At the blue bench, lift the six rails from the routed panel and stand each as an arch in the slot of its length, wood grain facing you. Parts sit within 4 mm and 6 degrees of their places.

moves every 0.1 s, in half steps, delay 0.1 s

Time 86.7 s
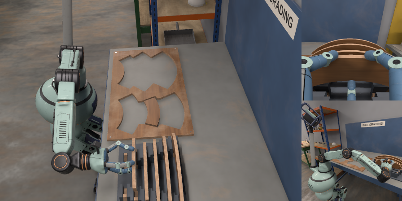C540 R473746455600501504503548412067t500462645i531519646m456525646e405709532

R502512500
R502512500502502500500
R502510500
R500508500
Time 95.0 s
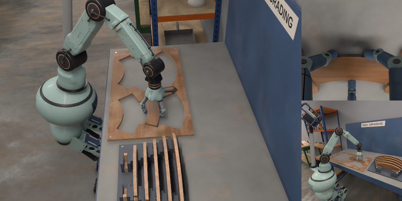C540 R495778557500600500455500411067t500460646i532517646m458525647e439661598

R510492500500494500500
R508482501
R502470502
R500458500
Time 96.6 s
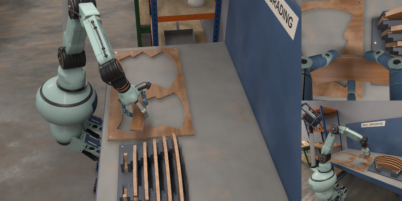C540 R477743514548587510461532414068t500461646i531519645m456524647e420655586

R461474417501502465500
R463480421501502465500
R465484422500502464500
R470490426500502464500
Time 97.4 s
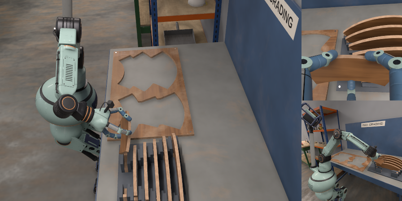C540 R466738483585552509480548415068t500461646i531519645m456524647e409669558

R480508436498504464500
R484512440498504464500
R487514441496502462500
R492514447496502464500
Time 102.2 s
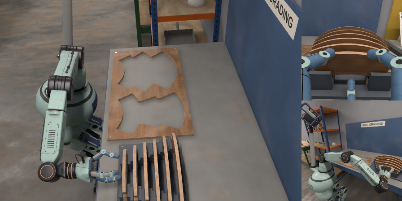C540 R453755454600500504503547412092t500448647i543526646m448529647e396715529

R451438500t500496500m504499500
R462432500
R476440500500498502500i501500500m504498500
R488464500
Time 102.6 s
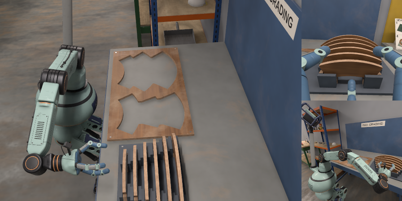C540 R446742454600500504503547412093t500446646i546527647m452528647e391707531

hold
hold
hold
hold
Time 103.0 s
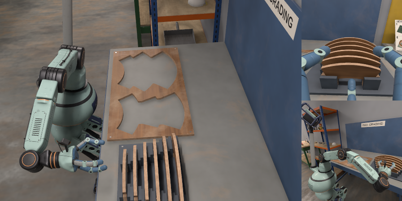C540 R446741454600501505504547412092t500446646i546527647m453527647e391706531

hold
hold
hold
hold
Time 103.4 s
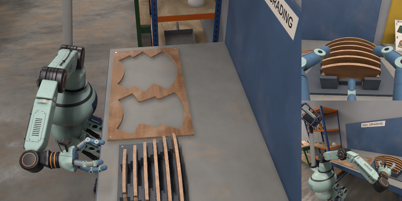C540 R446741454600501505504547412092t500446646i546527647m453527647e391706531

hold
hold
hold
hold
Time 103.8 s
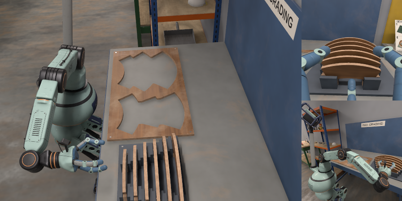C540 R446741454600501505504547412092t500446646i546527647m453527647e391706531

done
